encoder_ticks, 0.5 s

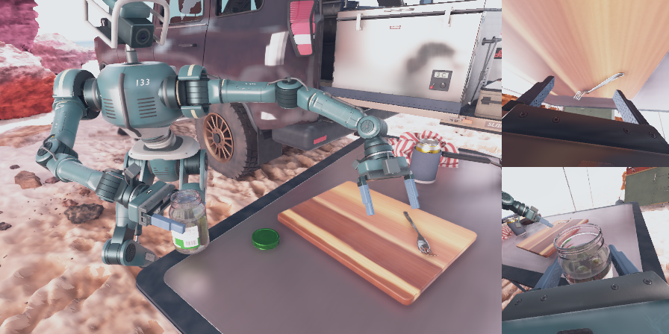R joints 63 -11 -73 52 -75 20 -50, 543 297 97, 26 94 -21, 96 -27 -1, 80. L joints 98 84 -116 45 126 -45 -37, 439 773 56, 60 15 -79, -25 97 0, 110. Torso joints 236. Camera 1089 481 464, -91 -8 -41, -7 100 -4
2769,1919,1222,2645,1193,2271,1481,80,3165,3002,729,2562,3480,1537,1628,110,236

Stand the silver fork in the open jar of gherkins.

2770,1922,1221,2650,1192,2268,1484,70,3063,2933,743,2450,3622,1539,1533,110,236
